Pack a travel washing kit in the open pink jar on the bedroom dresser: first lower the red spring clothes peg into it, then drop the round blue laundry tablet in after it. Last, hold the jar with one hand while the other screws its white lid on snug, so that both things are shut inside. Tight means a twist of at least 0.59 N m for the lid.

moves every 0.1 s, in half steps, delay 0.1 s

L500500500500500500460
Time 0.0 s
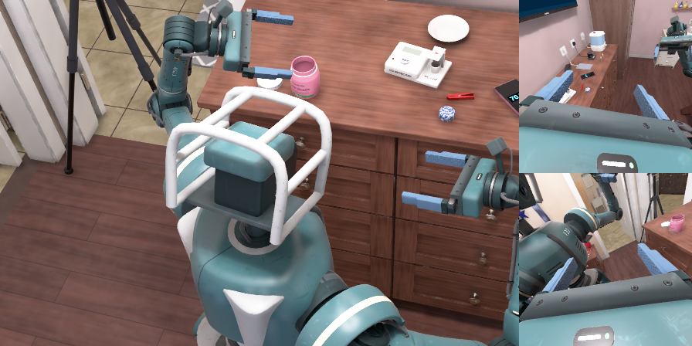C551 R537778473412518544546515587110e573824401 L485753539596527502493529405109e412808558

L511510506499500501460
L526526516497498503460
L546546528496496504460
L560562537496494504460
L569572542494494505462
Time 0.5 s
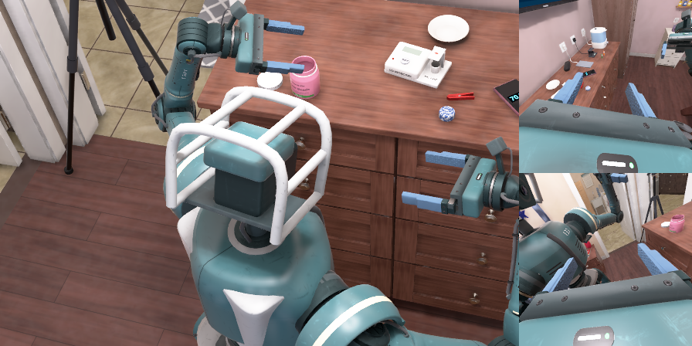C551 R537778473412518544546515587110e573824401 L494762545595530503495526404068e414815557

L571574543493494507500
L572572545493494507500
L572572545494494505500
L572572545494494505500
L571572546493494507500
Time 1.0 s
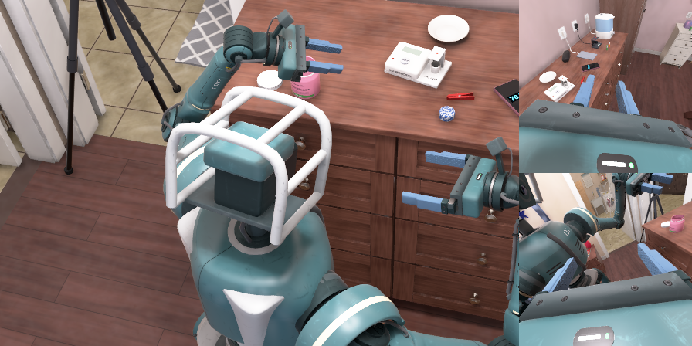C551 R537778473412518544547515587110e573824401 L515784558593537506499520402039e417823554

L571572546493494507500e530522497
L572572545494494505500
L573572546494494505500
L572572548494492505500
L572572548493492507500
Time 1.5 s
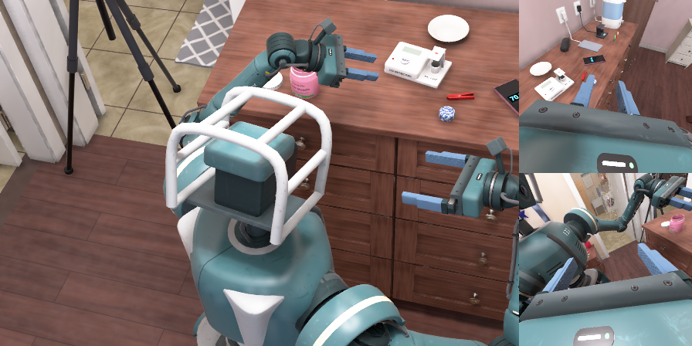C551 R537778473412518544547515587110e573824401 L534804570590543509503514401039e427828553

L572572545491494505500
L573572546493494504500
L573572546494492505500
L572570548494492505500
L572570548493494507500
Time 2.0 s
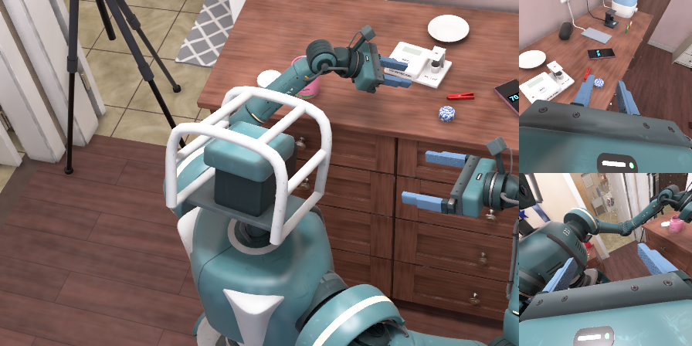C551 R537778473412518544547515587110e573824401 L553824581587548511508508401039e442832551

L572570548493494507500
L572570548494492505500e576502484
L572572548494492505500
L573572546493494507500
L568566546494494505500
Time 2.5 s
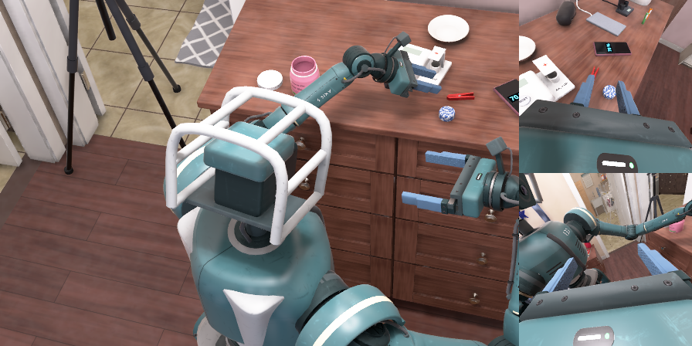C551 R537778473412518544547515587110e573824401 L570841592584554512512502401039e462831548

L558560539496494504500
L539550527497494503500
L519538515
L504522507
L500508503
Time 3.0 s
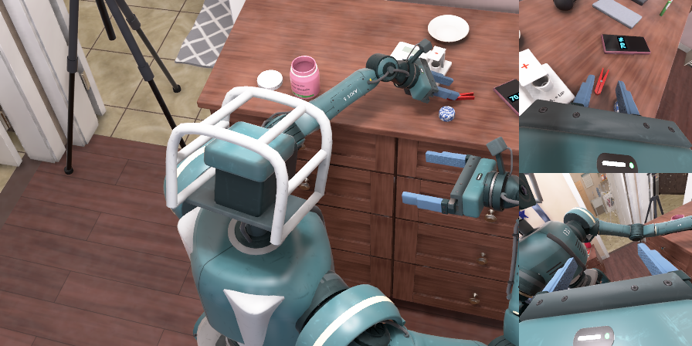C551 R537778473412518544546515587110e573824401 L578854598582556513515501401039e473826545

hold
hold
L501498501499500501497
L500502503
L500506503500500500497
L500510506500500500497
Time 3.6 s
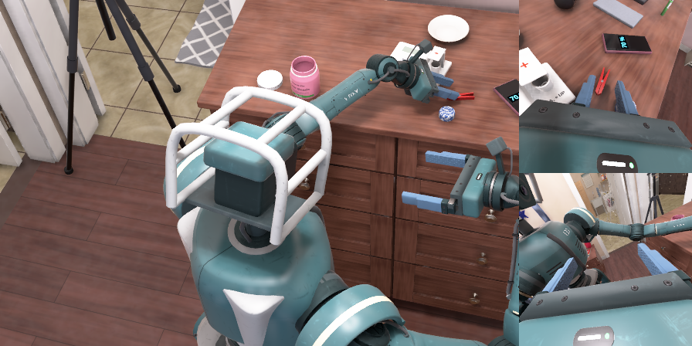C551 R537778473412518544546515587110e573824401 L578854598582556513515500401035e474826545

L498510507500500500497
L498508507
L500510506500502500500
L501510504
L501512501
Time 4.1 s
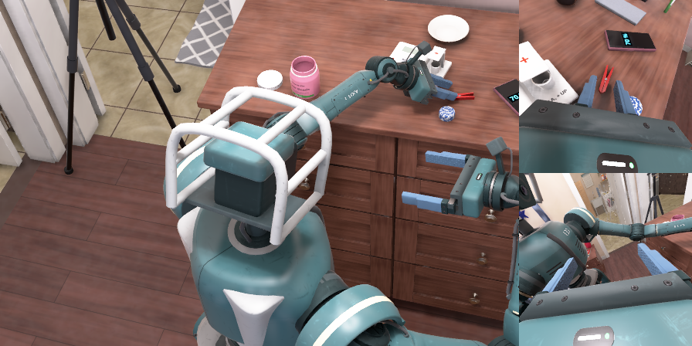C551 R537778473412518544546515587110e573824401 L578857600582556512515500401032e475825545

L500512500
L500512500
L500512500
L500512500
L500512500
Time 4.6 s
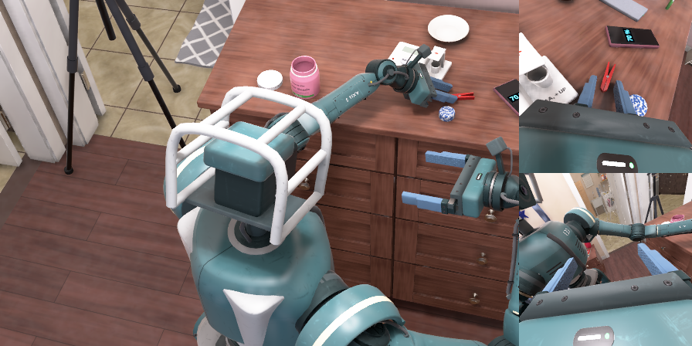C551 R537778473412518544546515587110e573824401 L578860600582556512515500401032e476825545

L500512500
L500510500
L500500500
hold
hold
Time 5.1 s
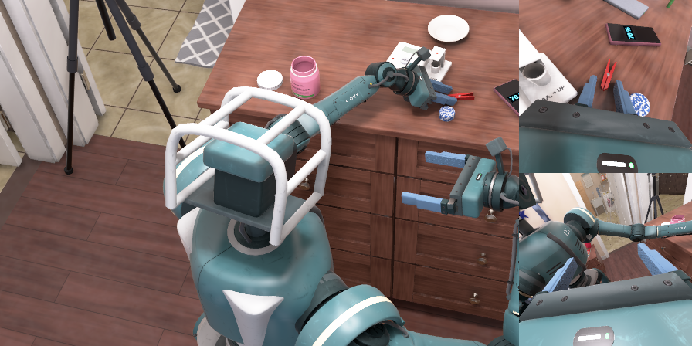C551 R537779473412518544546515587110e573824401 L578861600582556512515500401032e476825545

hold
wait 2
L500498500
L500496500500500500497
hold
hold
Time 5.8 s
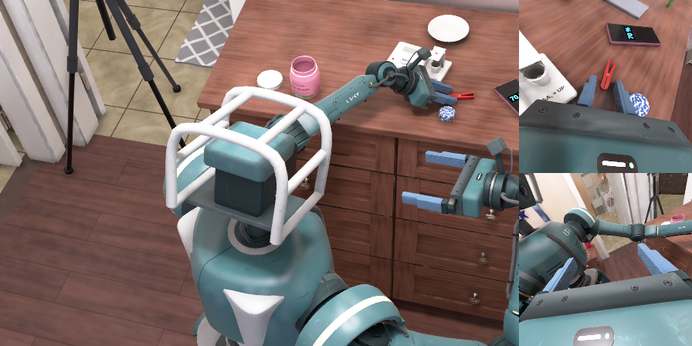C551 R537778473412518544546515587110e573824401 L578861599582556512515500401029e476825545

L499498501500500500497
hold
L500500500500500500497
hold
L501500499500500500497
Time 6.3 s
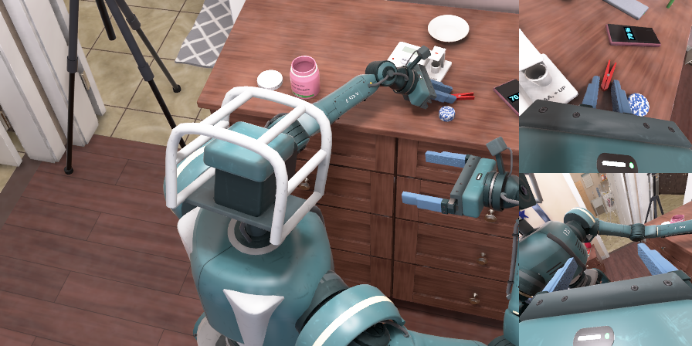C551 R537778473412518544546515587110e573824401 L578861600582556512515500401023e476825545

hold
L500500500500500500497
hold
L500500500500500500497
hold
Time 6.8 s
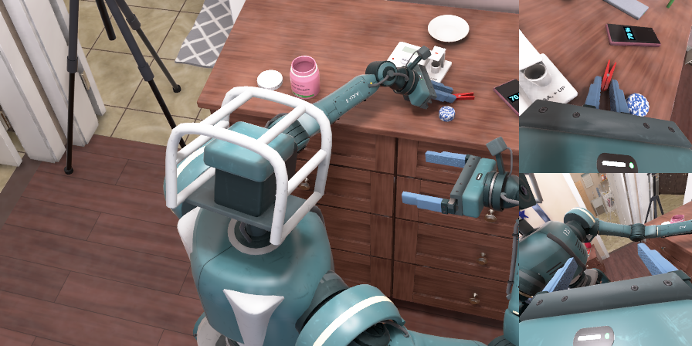C551 R537778473412518544546515587110e573824401 L578860600582556512515500401014e476825545

L500500500500500500497
hold
L500502500500500500497
hold
hold
L500502500500500500497
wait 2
L484484504498498507500
L463464507497498517500
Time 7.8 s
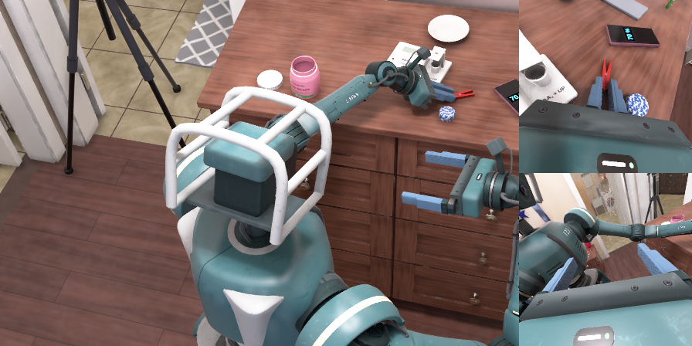C551 R537779473412518544546515587110e573824401 L577860600581557512515500401012e475826545

L435448512496498523500
L412448514493496528500
L396456518493496531500
L392460519493496531500
L390464518493498531500
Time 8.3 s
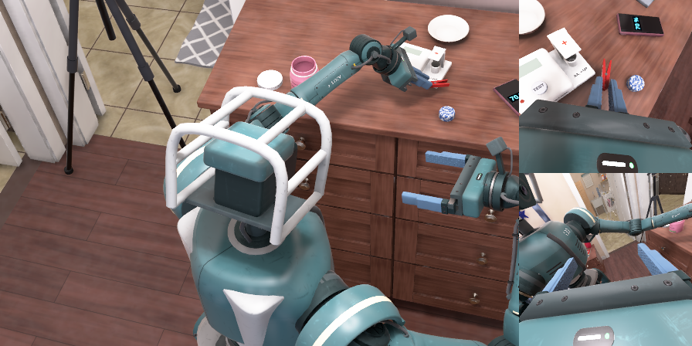C551 R537778473412518544546515587110e573824401 L554847604564576512519499402012e460822555

L390462518493498531500
L389462519492496532500e461470523
L389460519492496532500
L389460519493498531500
L389460519493498531500
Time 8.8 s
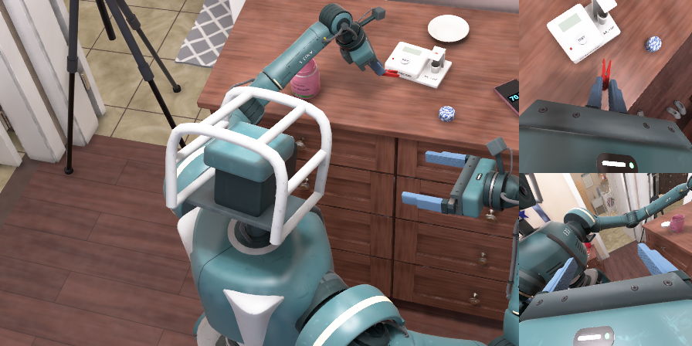C551 R537779473412518544546515587110e573824401 L528838608543590509522499402012e448813561

L389460519492496532500
L389460519492496532500
L389460519493498531500
L390458518493498531500e463446513
L393462518493496531500e459438511
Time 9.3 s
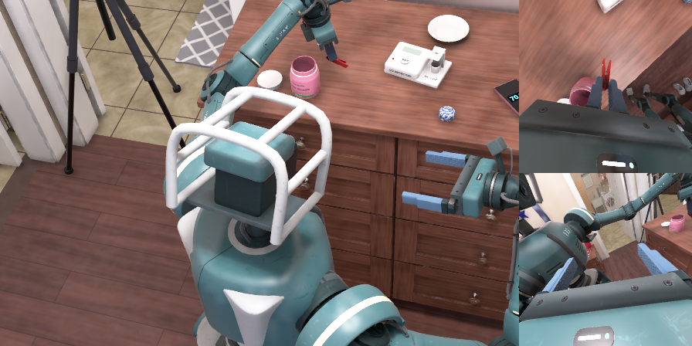C551 R537778473412518544546515587110e573824401 L499827613516599504524500403012e439802565

L402470515495496527500e456440508
L433492510495498518500e470464503
L464510506497500511500
L489512502498500504500
hold
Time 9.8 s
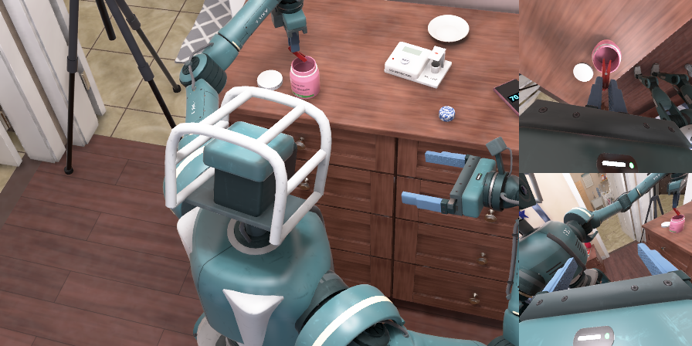C551 R537778473412518544546515587110e573824401 L481824616498600499526500404012e432794566

hold
hold
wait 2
L503500500
hold
hold
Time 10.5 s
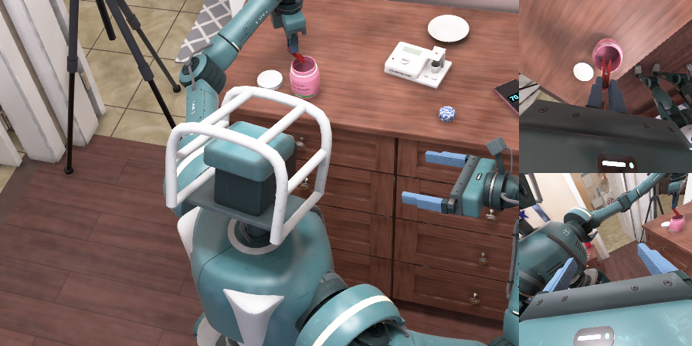C551 R537778473412518544546515587110e573824401 L481824616498600499527500404012e432794566

hold
L501512501
L503526500
L507542502
L511548503
L514550503
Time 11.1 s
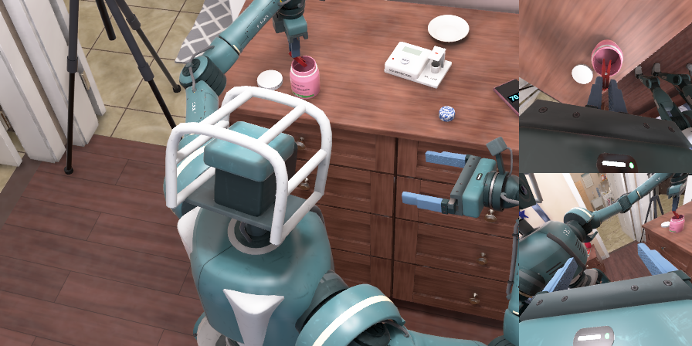C551 R537778473412518544546515587110e573824401 L482831616498600499527500404012e432797565

L517548503
L514544503
L508540503
L506540503
L507538502
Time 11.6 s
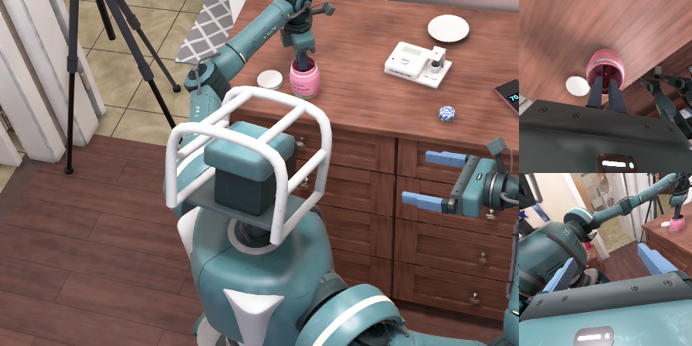C551 R537778473412518544546515587110e573824401 L485842617498600499527500404012e434801565

L506532500
L504522502500500500505
L501510501
hold
hold
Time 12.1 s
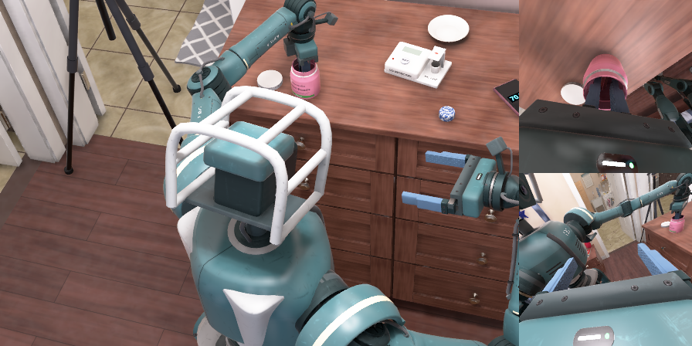C551 R537778473412518544546515587110e573824401 L486848617498600499527500404017e435802565

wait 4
L497500500
hold
hold
hold
L500484500
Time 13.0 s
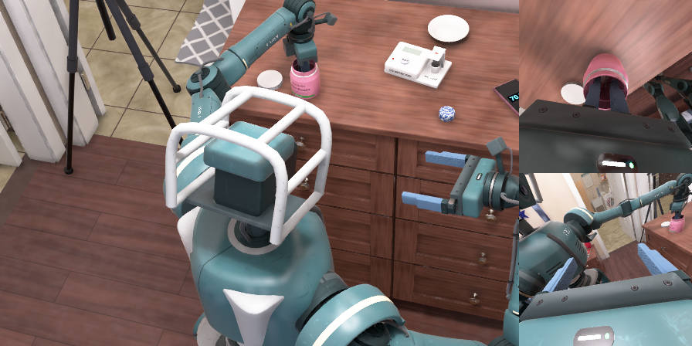C551 R537778473412518544546515587110e573824401 L486848617498600499527500404017e434802565

L500466500
L500446500
L503434497501500499540
L520434492503500494540
L543444484503500489538
